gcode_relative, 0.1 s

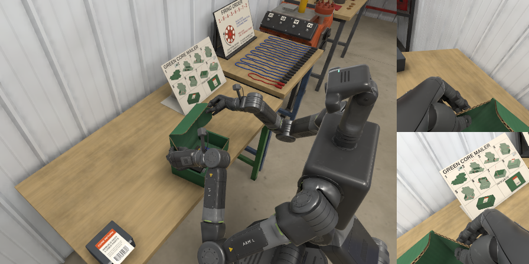R 563 -135 999, 63 59 -50, 64 -76 -8, 1, tips 14 38 124, 20 54 126, 4 54 125, -13 54 122, -28 50 109. L 555 141 998, 66 -55 -51, -60 -80 9, 1, tips 14 -39 124, 22 -55 127, 5 -55 125, -13 -54 122, -28 -50 109. Base. Camera 118 691 1796, 36 -61 -71, -86 -51 0

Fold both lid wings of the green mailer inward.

T1 G91 G1 X-2.5 Y5.3 Z0.1 A0.1 B-0.3 C-0.4 S3.7
T1 M100 (thumb) -0.1 -1.1 0.0
T1 M100 (index) 0.0 1.9 0.5
T1 M100 (middle) 0.0 1.4 0.2
T1 M100 (ring) 0.1 1.0 0.1
T1 M100 (little) 0.0 0.9 0.0
T2 G91 G1 X-2.6 Y-5.3 Z0.6 A-0.3 B-0.3 C0.4 S3.8
T2 M100 (thumb) -0.1 2.4 0.3
T2 M100 (index) 0.2 -1.2 -0.1
T2 M100 (middle) 0.0 -1.2 0.2
T2 M100 (ring) 0.0 -1.0 0.0
T2 M100 (little) 0.0 -1.3 0.0
